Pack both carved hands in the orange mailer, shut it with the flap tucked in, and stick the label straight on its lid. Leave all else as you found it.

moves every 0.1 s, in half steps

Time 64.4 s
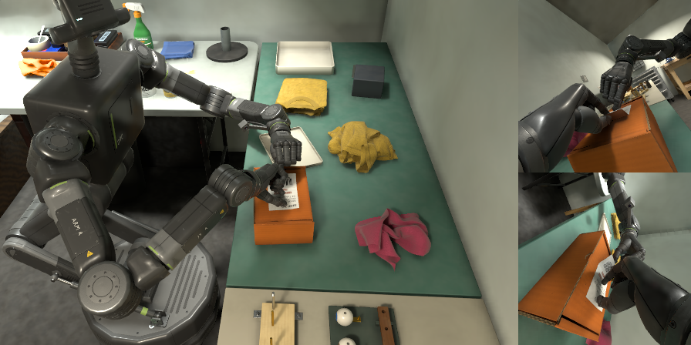C542 R508683430563577505500495600012t511527624i515565625m506543574r490540566l479539559e426663353 L509681448503559419484580558000t515459624i517447625m507455563r490457556l478458551e456690556

Rt509500501 L501484496503500501500t500501500i500499500
Rt510500501i500502501 L500484494515500500500t500501500i500498500
L501490496529500499500t501501500i500497500
Rt511499501i500502501 L501494497538500501500t501502500i500497500
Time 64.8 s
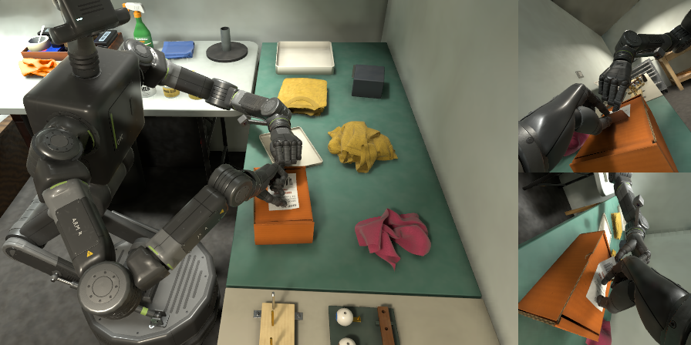C542 R508683430563577504499495600012t511528624i515565625m506543574r490540566l479539559e426663353 L509679446503567426485574566000t514461624i517446625m507455563r490457556l478458551e461683558

Rt512499500 L502496499540500500500t501505500i499494500m500500502r500501501l500501501
Rt513499500i501503500 L502498499540500500500t501507499i499494500m500499504r500500503l501502504
Ri500504500 L502498499537498499500t501506499m500501505r500502506l501501503
Rt513500500 L503496501523498499500t501505499m500502507r500501503l501502505
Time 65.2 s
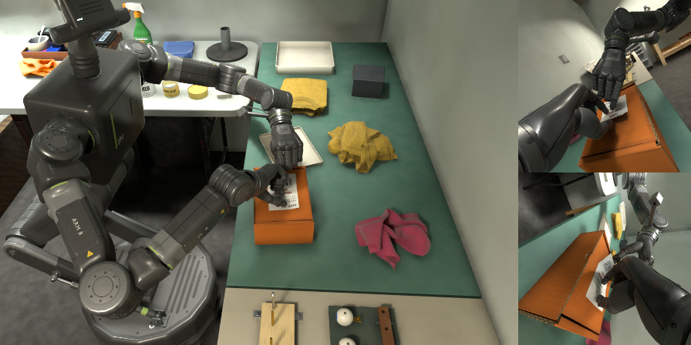C542 R508683430563577504499495600012t512528624i515566625m506543574r490540566l479539559e426663353 L509680446503586449484551585005t515467624i516439625m507455568r490458560l478459554e470669559

Rt514499501i500503501 Lt501503500r500503504l500500503
Rt515498501 Lr500502504l500500503
Rt507502500i501498500r500500499 L499494504500500500500t501502501m499500502l500500502
Rt504507499i501493499m500500497r500500497l500500498 Lt501501501m499500502
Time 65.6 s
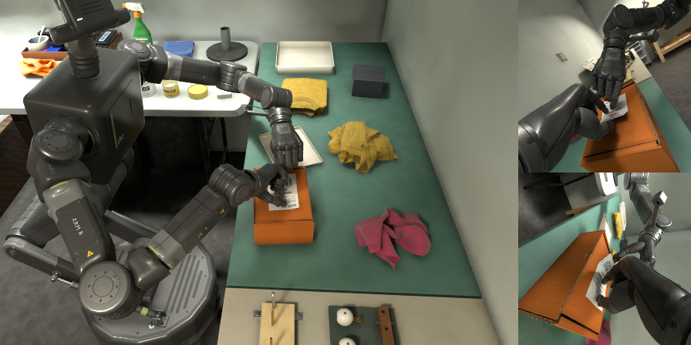C542 R508683430563577504499495600012t512528624i515566625m506543574r490540566l479539559e426663353 L509679447503587451484549586008t516470624i516439625m506456572r490461564l478460558e471667558

Rl501500497 L501498502t500499500r500499501
Rt504505499i501496499m500500497r500500497 Lt500497500m500500502r500499501l501500501
R499522498t503501500m500500497r500500497l501501497 L501500504r500499501
Rt503499501i500499500r500501498 L500498508
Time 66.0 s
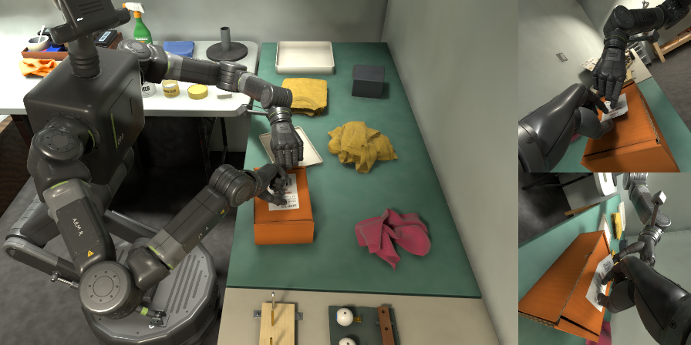C542 R508683431563577505499494600008t512532623i515565625m506544570r490540562l479540556e426663353 L509679448503587450484549585005t516468624i516439625m506457574r490460566l479460559e471667559

Rl500501500 L500498513t499499500l500501501
Rt503498501i500499500m500500501r500500501l500500501 L500498515
Rt503497501 L502498518
R499518498i501500500m500500502r500500502l500499501 L501496523
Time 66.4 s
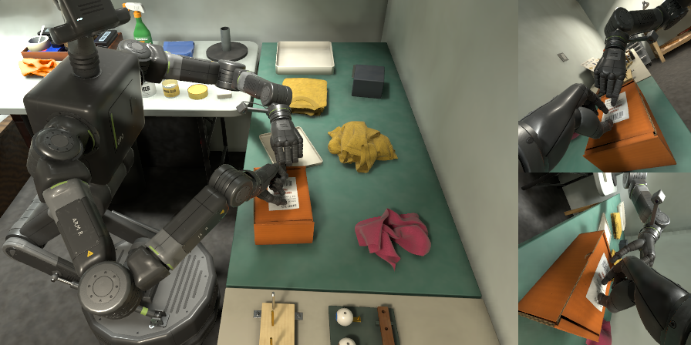C542 R508683431563577505500494600007t512532623i515565625m506543570r491540562l479540556e426663353 L509679451503587450484549585005t515467624i516439625m506457574r490460566l478461560e470667561

R499502498l500500502 L499494532
R499482504m500500502 L498490540e487490533
R498468521497500503500l500500501 L498478555e484484543
R496462541496500499500t501497500i499501500m500500502r499500502l500500502 L496466568e478480551
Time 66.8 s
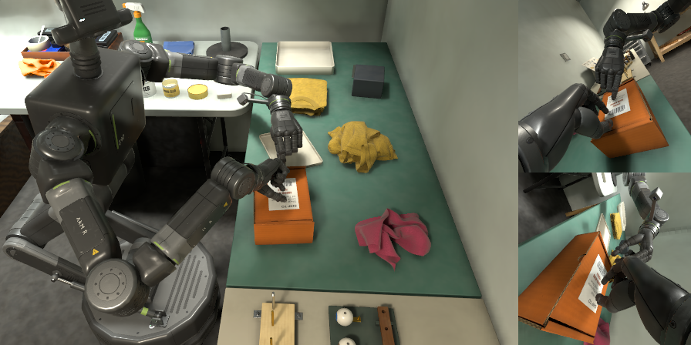C542 R508679433561579503500496600010t515529624i516565625m506543572r490541564l479540558e428662354 L510676460503587450484549585005t515467624i516439625m506457574r490460566l478461560e467665568

R495484552496500499500m500500502 L494460581497498499500
R497504543496500499500r500500502l500500501 L495468571
L497484537
L499494509
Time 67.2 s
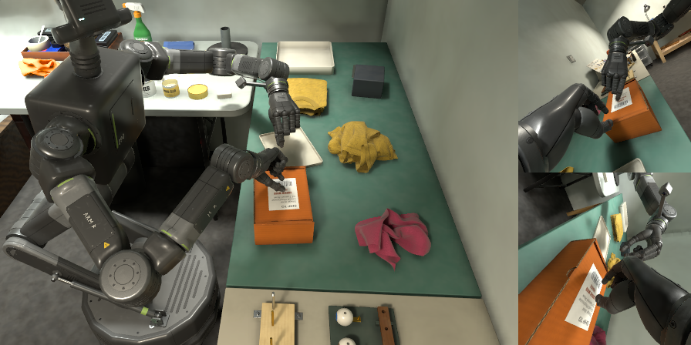C542 R508679440562579501500498600012t514528624i515567625m506543574r490541566l478540559e434662358 L509671472504586449483550585005t515467624i516439625m506457574r490460566l478461560e462663577

R499500496
hold
L497498499500498500500
hold
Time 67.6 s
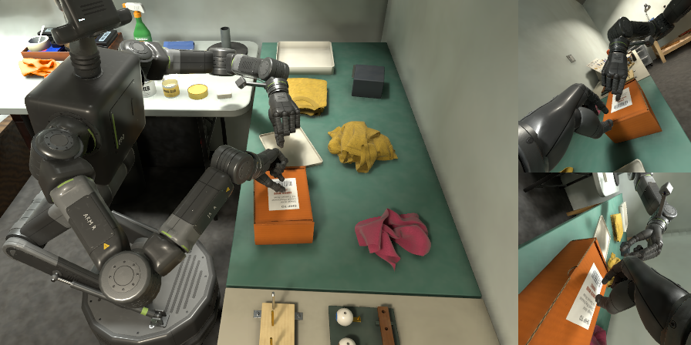C542 R508679440562579501500498600012t514528624i515567625m506543574r490541566l478540559e434662358 L509671471504586450483550585004t515467624i516439625m506457574r490460566l478461560e462662577

hold
R497512505 L489478545494490495500
R499526509 L479460588487482492500
R497528509 L474454605482476489500
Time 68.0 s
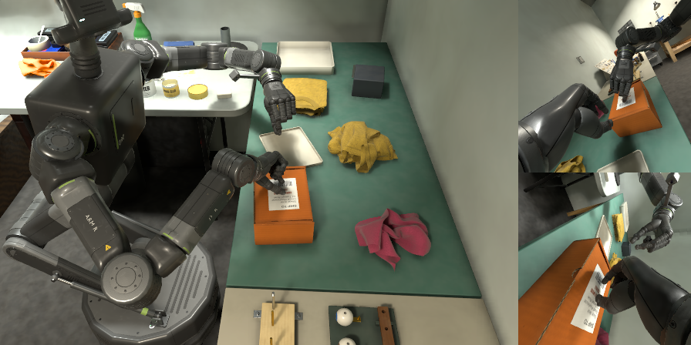C542 R508683441562579502500498600013t514527624i515566625m506543574r490541566l478540559e434663358 L507666483512583445478556580004t515467624i516439625m506457575r490460566l478461560e455661586

R497522505 L472462592482474489500
R498518501t502501500 L476468579484474490500
R499518498 L481472567485476492500
Rt504501501i500501501 L489482539490486495500
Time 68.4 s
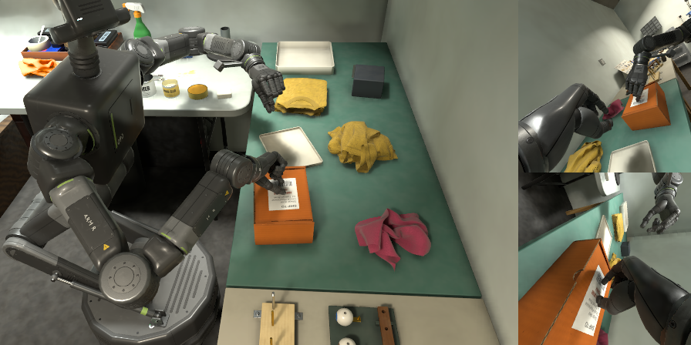C542 R508683441563578502500498600013t512526624i515566625m506543574r490541566l478540559e433664358 L503659498528575440468566568004t515467624i516439625m506457575r490460566l478461560e436653601

hold
R499518498t505502501
hold
Rt506502500 L502500499
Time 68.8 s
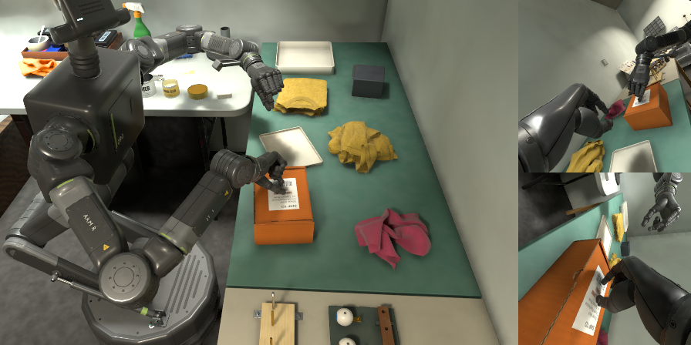C542 R508683441563577502500498600012t512527625i515566625m506543574r490541566l478540559e433664358 L502658499529574439469567567004t515467624i516439625m506457575r490460566l478461560e433652603

hold
R499508498t507497500i501506501 Lt500507500i499494500
R499490498t508490500i501514500 Lt500512500i499488500
R498466494t508482499i501522499 Lt500517500i499484500
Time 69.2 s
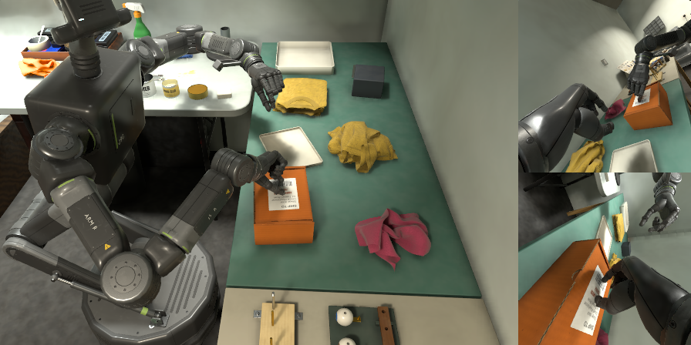C542 R508682441562579501500498600022t518522625i516575626m506543574r490541566l478540559e434664358 L503659499529574439468567567017t515475624i515431625m506456575r490460566l478461560e433652603

R496442487t506475499i500521499 Lt500518500i500482500
R489436466t498483499i499512499 Lt500516500i500485500
R480448435t495493500i499504500 Li500490500
R475460414
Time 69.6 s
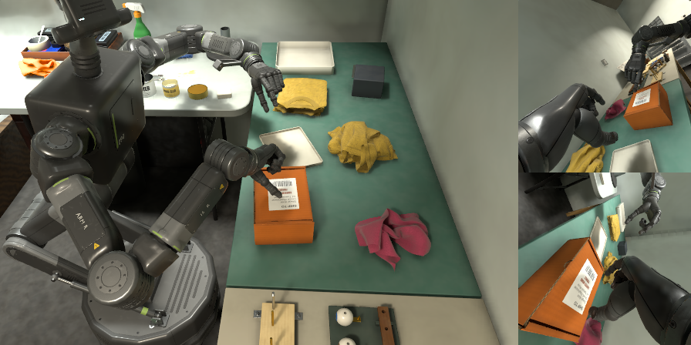C542 R505670432562579501500498600049t517503624i515590625m506543574r490541566l478540559e431658354 L503659499529574439468567567043t515493624i515413625m506456575r490460566l478461560e433652603

R475466405i500499501
R473468401t499501500
R473468401i500499500
R474468403
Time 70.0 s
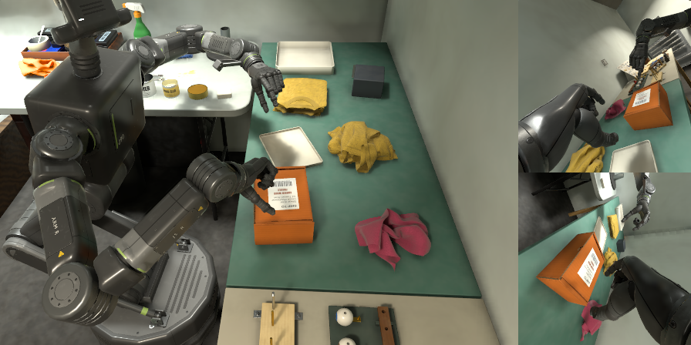C542 R500664411562578502500498600047t515504624i515589626m506543574r490541566l478540559e417653345 L503659499529574439468567567045t515494624i515413625m506456575r490460566l478461560e433652603

R473468408
R477472419e447472477
R483478440
R489486464
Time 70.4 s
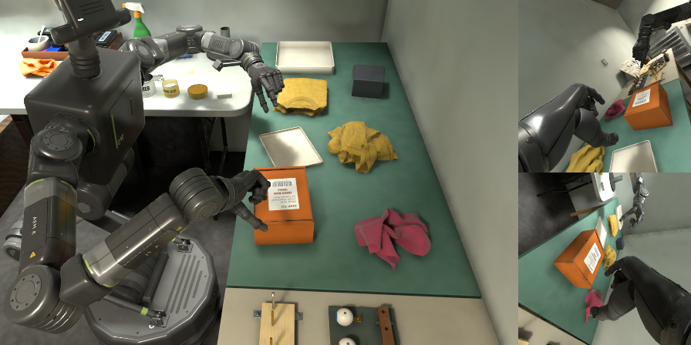C542 R496659397562578502500498600047t515504624i515589625m506543574r490541566l478540559e406648340 L503659499529574439468567567045t515494624i515413625m506456575r490460566l478461560e433652603

R495494483
R498498494
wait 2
R498498501
hold
R499498503
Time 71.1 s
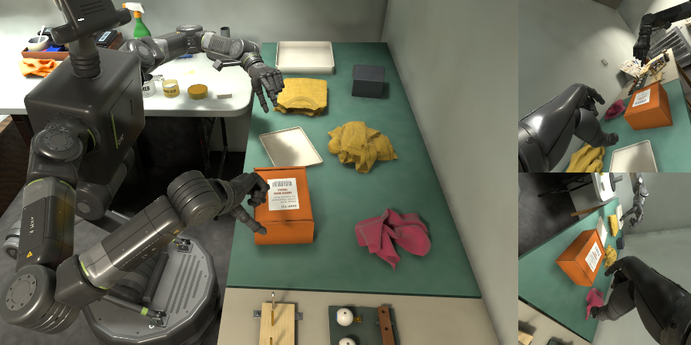C542 R496659395562579501500498600047t515504624i515589625m506543574r490541566l478540559e405648340 L503659499529574439468567567045t515494624i515413625m506456575r490460566l478461560e433652603

hold
R499498503
hold
hold
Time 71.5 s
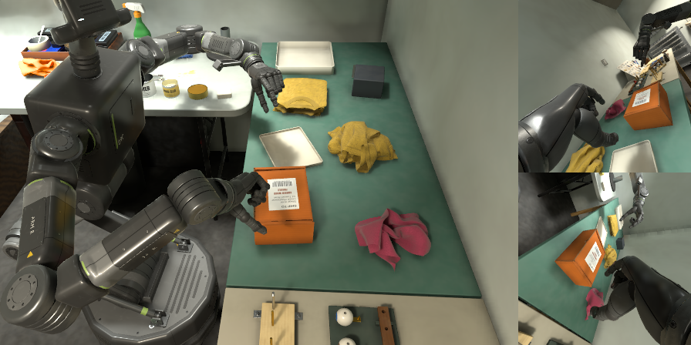C542 R496659395562579501500498600047t515504624i515589625m506543574r490541566l478540559e405648340 L503659499529574439468567567045t515494624i515413625m506456575r490460566l478461560e433652603

hold
hold
hold
hold
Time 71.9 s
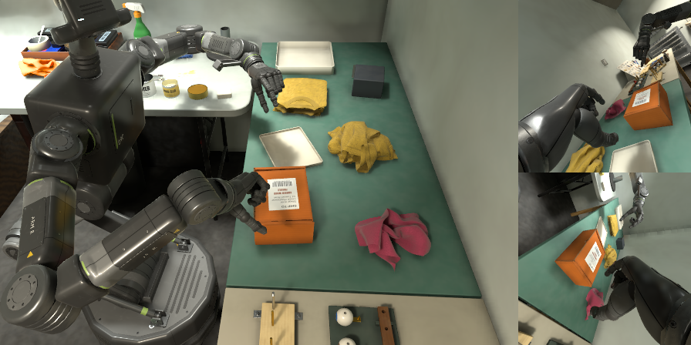C542 R496659395562579501500498600047t515504624i515589625m506543574r490541566l478540559e405648340 L503659499529574439468567567045t515494624i515413625m506456575r490460566l478461560e433652603

done
